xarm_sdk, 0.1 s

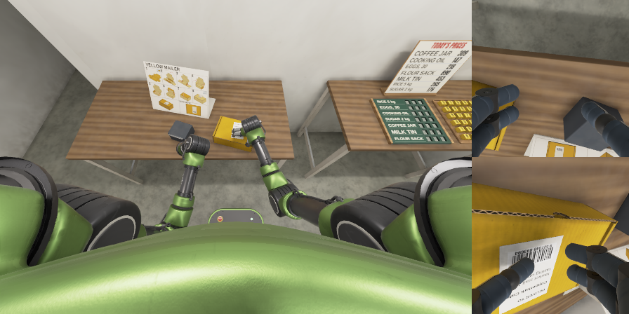R 591 -10 114, 33 53 -78, -16 85 50, 30, tips 0 -24 145, 12 23 146, -12 23 146. L 449 220 168, 34 1 -94, -2 100 0, 60, tips 0 39 146, 12 -38 147, -12 -38 147. Base. Head 0 66. Camera 90 0 910, 41 0 -91, 0 -100 0
right.set_servo_cartesian([591.1, -10.4, 113.8, 147.4, 21.4, 177.6])
right.set_gripper_position(201)
right.move_thumb(0.0, -24.1, 145.4)
right.move_index(11.5, 22.6, 146.2)
right.move_middle(-11.5, 22.9, 146.3)
left.set_servo_cartesian([449.0, 220.0, 167.8, 179.8, 19.6, -179.0])
left.set_gripper_position(404)
left.move_thumb(0.0, 39.2, 145.7)
left.move_index(11.5, -38.0, 146.7)
left.move_middle(-11.5, -37.8, 146.9)
base.move(0.0, 0.0, 0.0)
head.move(0.0, 66.0)

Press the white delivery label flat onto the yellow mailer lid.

right.set_servo_cartesian([588.7, -11.7, 103.7, 147.5, 21.9, 177.6])
right.set_gripper_position(203)
right.move_thumb(0.0, -24.9, 144.9)
right.move_index(11.5, 23.3, 146.2)
right.move_middle(-11.5, 23.5, 146.4)
left.set_servo_cartesian([450.5, 219.9, 167.0, 179.8, 19.6, -179.0])
left.set_gripper_position(406)
left.move_thumb(0.0, 39.3, 145.8)
left.move_index(11.5, -37.9, 147.1)
left.move_middle(-11.5, -38.0, 147.0)
base.move(0.1, 0.2, 0.0)
